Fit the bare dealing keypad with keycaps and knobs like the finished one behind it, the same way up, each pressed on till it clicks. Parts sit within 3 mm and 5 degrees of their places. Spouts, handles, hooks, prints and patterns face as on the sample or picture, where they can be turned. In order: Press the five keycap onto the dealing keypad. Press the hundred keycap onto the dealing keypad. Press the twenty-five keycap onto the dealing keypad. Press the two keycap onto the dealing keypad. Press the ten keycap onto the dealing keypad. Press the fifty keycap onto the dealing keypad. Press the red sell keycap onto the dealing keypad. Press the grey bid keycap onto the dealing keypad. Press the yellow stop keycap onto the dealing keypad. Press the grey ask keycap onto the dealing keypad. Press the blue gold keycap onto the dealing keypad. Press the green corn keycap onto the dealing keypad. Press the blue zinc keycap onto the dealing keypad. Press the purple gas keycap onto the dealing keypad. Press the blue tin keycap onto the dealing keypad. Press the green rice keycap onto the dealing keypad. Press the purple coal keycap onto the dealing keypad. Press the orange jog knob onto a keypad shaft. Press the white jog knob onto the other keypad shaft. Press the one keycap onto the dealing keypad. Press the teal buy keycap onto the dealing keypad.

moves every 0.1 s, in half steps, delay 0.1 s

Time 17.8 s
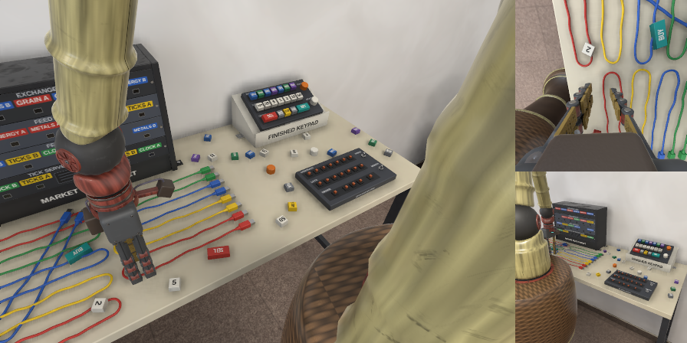C540 R442628332500600500449500586037e491467315

R548492486500530500500
R552496485500534500500
R552500485500532500500
R544502488500528500500
R531504492500520500500
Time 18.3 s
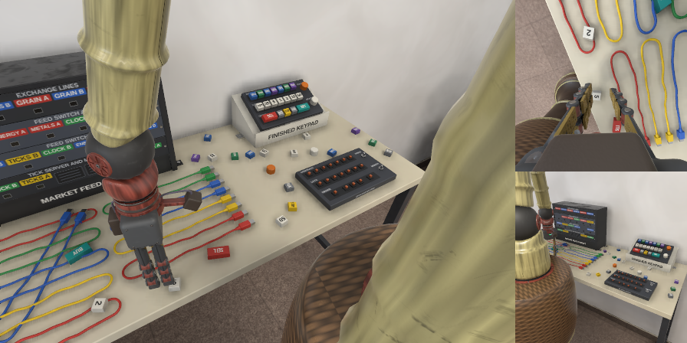C540 R454628329500600500474500597037e496464313

R520506495500512500500
hold
hold
R501498499
hold
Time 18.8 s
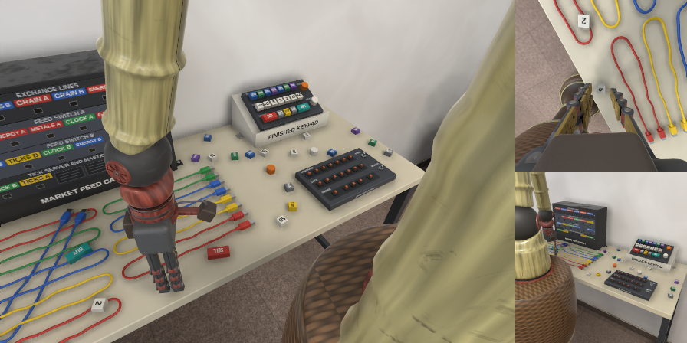C540 R458629328500600500484500599037e498463313

hold
hold
R501506499
R500518500
R500526500
R500526500500500500483
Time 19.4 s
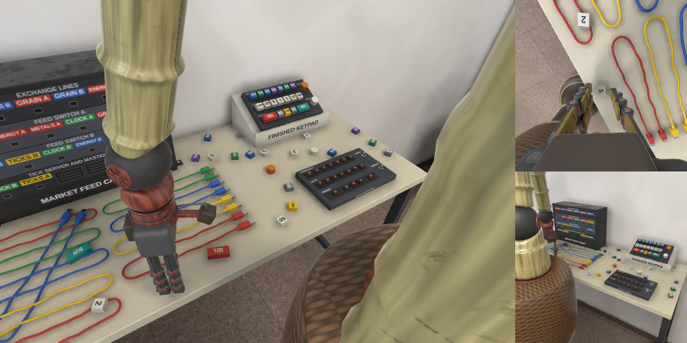C540 R458631327500600500484500599037e496465314

R503520497
R503512497
hold
hold
hold
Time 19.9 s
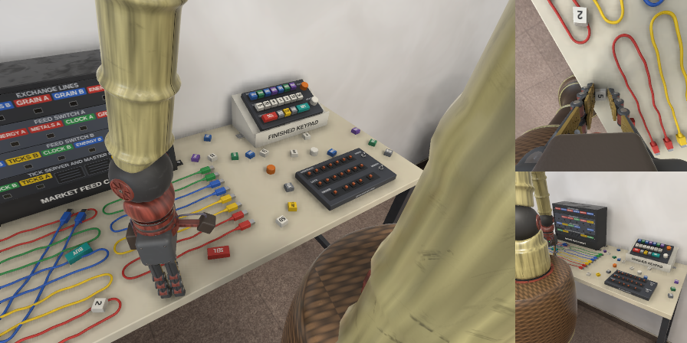C540 R458636328500600500484500599023e492469315

R503498500500500500494
hold
hold
hold
R501496499
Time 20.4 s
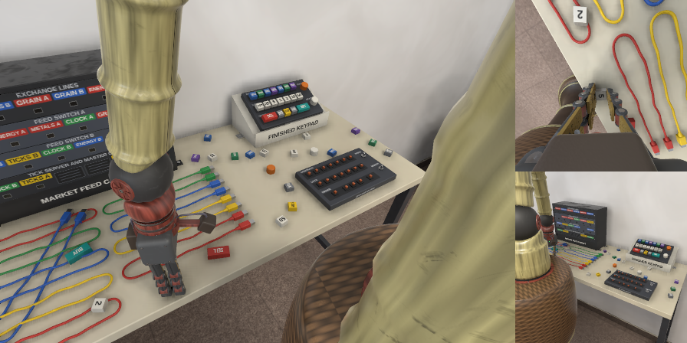C540 R458636328500600500484500599022e492469315

R503486497
R506472500
R520452511500498500500
R537440529500496500500
R560444547500494500500
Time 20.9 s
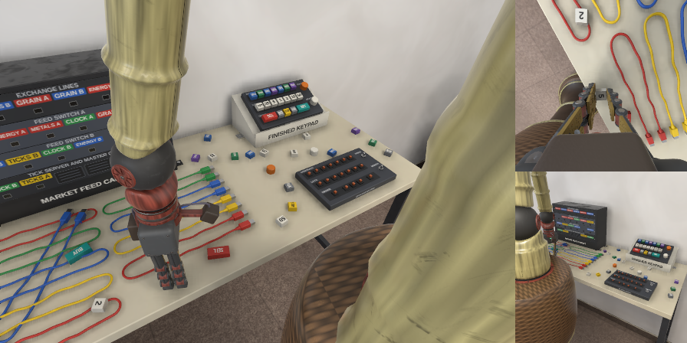C540 R461630329500600500483500598021e497465314

R574456561501492499500
R583468567501490499500
R584474569501490499500
R587480569501490499500
R590482569501490499500
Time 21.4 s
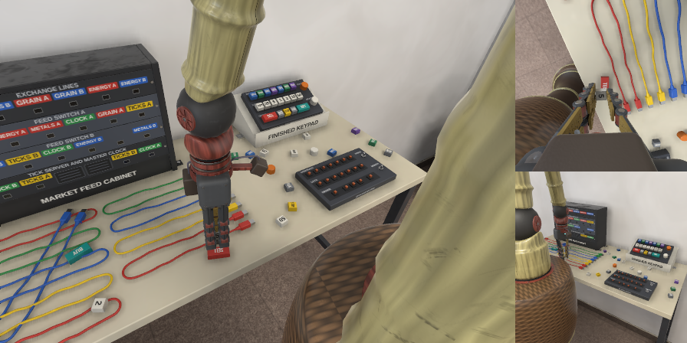C540 R480620346499600499475501597021e514456321

R590486569503490497500
R590488569503490497500
R587490571503490497500
R587492571501490499500
R590494571501488499500
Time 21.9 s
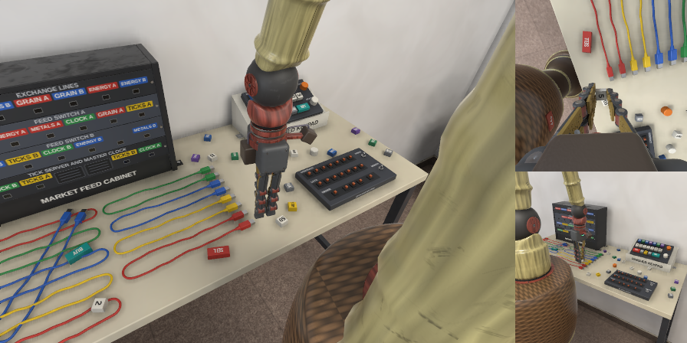C540 R503617365499600499466500594021e528453328

R590494571503488497500
R590496571503490497500
R589500570503490497500
R590502571501490499500
R590504571501490499500
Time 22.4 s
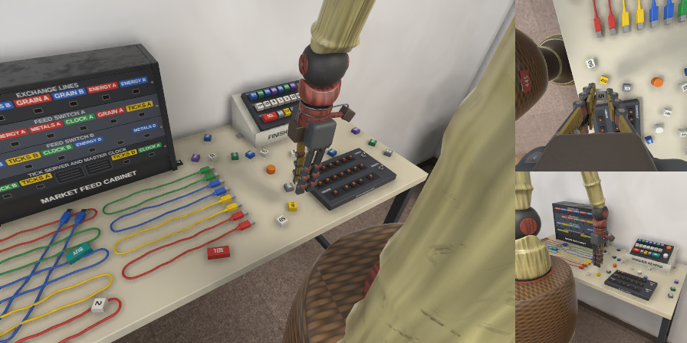C540 R526617383499600500457500590021e540454338

R590508571501490499500
R587514569503490497500
R579518563503490497500
R567522554503492497500
R546524536501494499500
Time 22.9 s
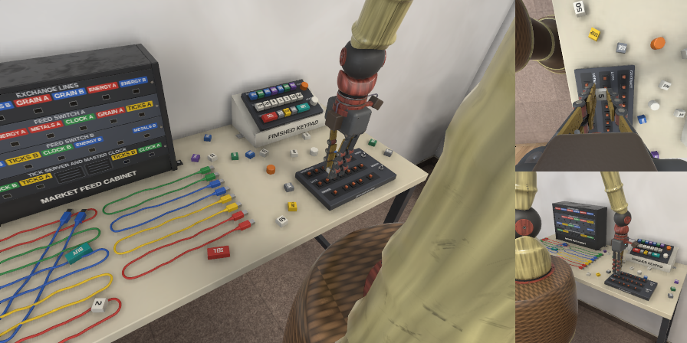C540 R548621401499600500449500586021e551459349

R524522519
R508512506
hold
hold
hold
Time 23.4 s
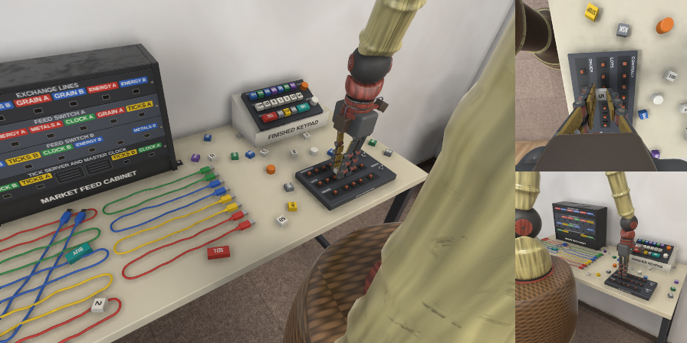C540 R553625405500600500447500585021e554464355

hold
hold
R497498500
hold
hold
hold
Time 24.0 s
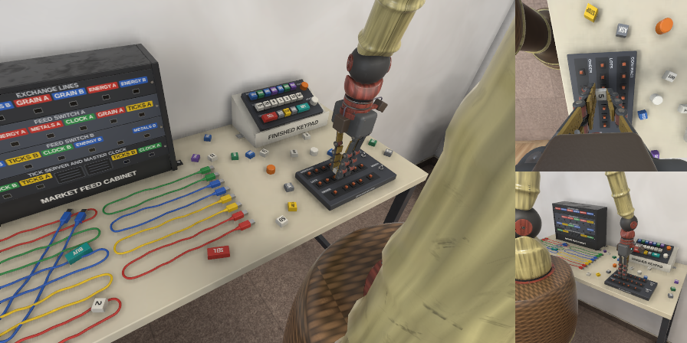C540 R552625406500600500447500585021e554464355

R499498499
R494498500
R493502501
R493504501
R496508499
R499508499
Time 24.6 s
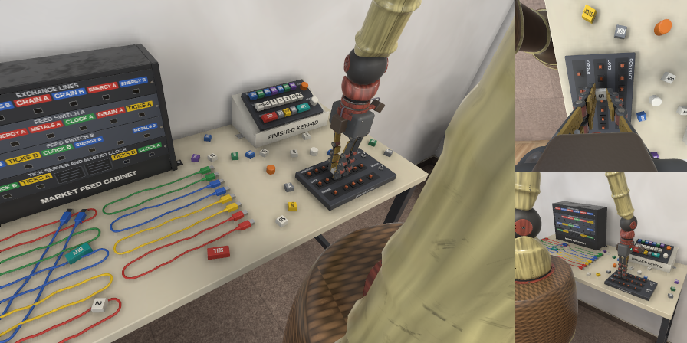C540 R551626406500600500447500585021e553465356

R500510497
R501510499
R500512497
R501512496
R500516494
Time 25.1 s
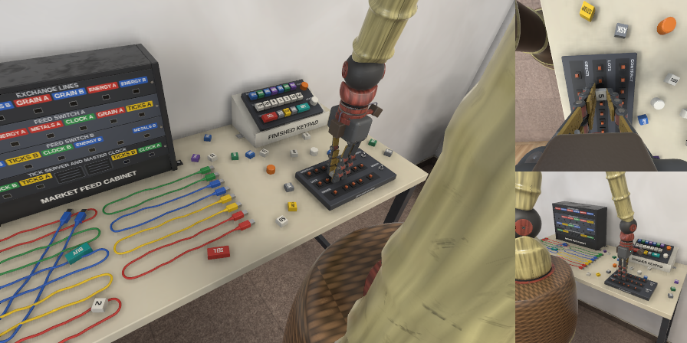C540 R551629406500600500447500585022e553467358

R501522493
R501526493499500499500
hold
hold
hold
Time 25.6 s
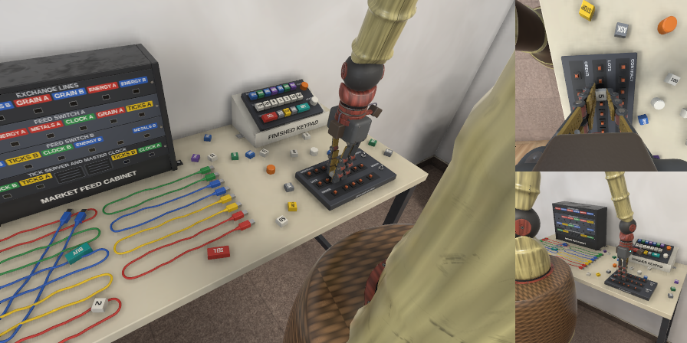C540 R551630406500600500447500585022e552468359

hold
R501504496500500500510
R501498499
R501496499
hold
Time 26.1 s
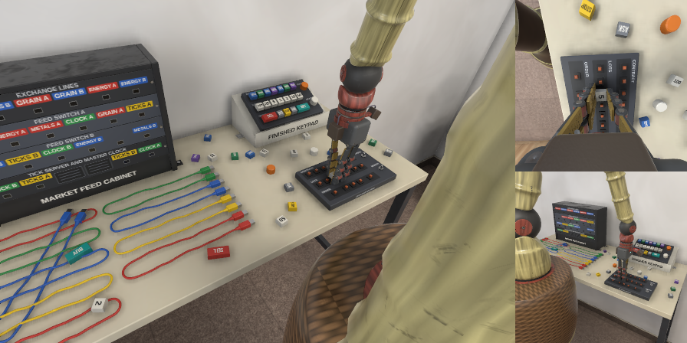C540 R551631406500600500447500585021e552468359

hold
hold
hold
R500494497
R500484497
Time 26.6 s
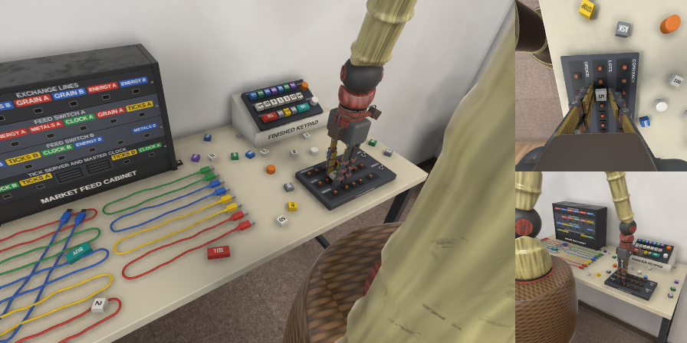C540 R551631406500600500447500585032e552468359

R499472501500502500505
R491468511500520500500
R481472521500542500500
R474480531500558500500
R471486537500564500500
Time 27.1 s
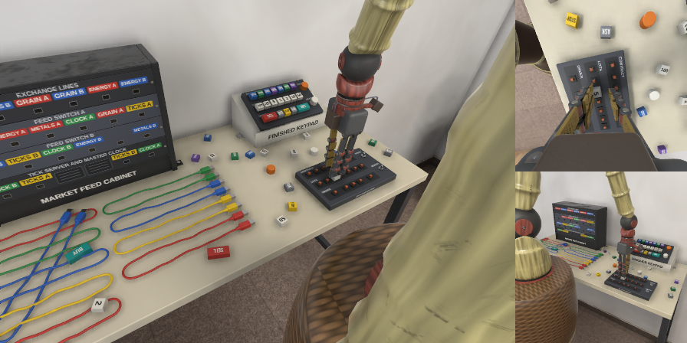C540 R548625409500600500466500594032e551465357

R470492538500568500500
R470492538500570500500
R471494537500570500500
R471494537501570501500
R471498537501570501500
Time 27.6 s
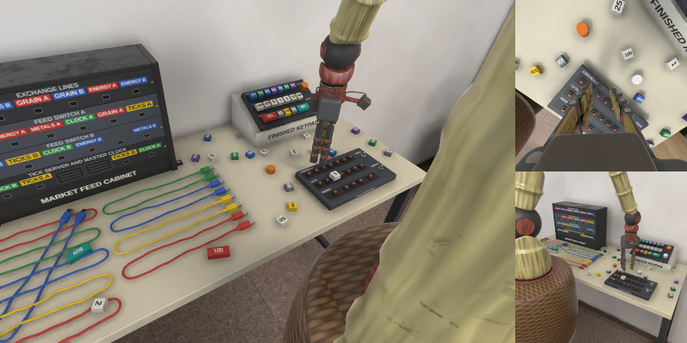C540 R540623420501600500528500596037e547467361

R470498538500570500500
R470500538500570500500
R471502537500570500500
R471504537501570501500
R471504537501568501500
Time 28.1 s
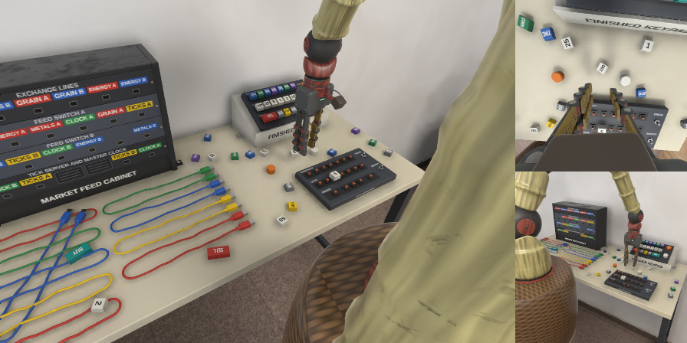C540 R532624430501600499581500559037e543471366

R474506534500562500500
R477512528500554500500
R484514518500540500500
R491512511501524501500
R499506504501510501500
